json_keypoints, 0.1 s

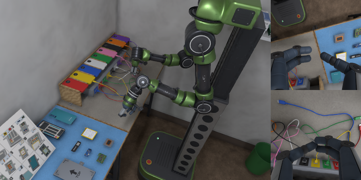R 459 -98 119, 8 -2 -100, -24 97 -4, 0, tips 0 -6 131, 12 6 132, -12 6 131. L 328 332 162, 8 1 -100, 34 94 3, 18, tips 0 18 129, 12 -17 131, -12 -17 131. Base. Camera 76 1048 1063, 22 -70 -68, -92 -37 9
{"right": {"points": [450.4, -95.4, 239.1, 461.9, -107.4, 119.9, 457.1, -88.0, 119.1], "thumb": [0.0, -6.5, 130.8], "index": [11.5, 5.6, 131.5], "middle": [-11.5, 5.5, 131.4]}, "left": {"points": [318.6, 331.0, 281.3, 334.4, 350.0, 162.4, 321.2, 313.9, 161.1], "thumb": [0.0, 18.2, 129.2], "index": [11.5, -17.3, 130.7], "middle": [-11.5, -17.5, 130.9]}, "base": [0.0, 0.0, 0.000]}

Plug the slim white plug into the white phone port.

{"right": {"points": [447.4, -99.7, 223.6, 456.9, -113.3, 104.3, 454.9, -93.5, 103.6], "thumb": [0.0, -1.0, 127.4], "index": [11.5, 1.9, 129.4], "middle": [-11.5, 1.5, 129.4]}, "left": {"points": [318.4, 331.0, 281.3, 334.2, 350.0, 162.4, 321.1, 314.0, 161.0], "thumb": [0.0, 18.3, 129.1], "index": [11.5, -16.6, 130.8], "middle": [-11.5, -17.6, 130.8]}}
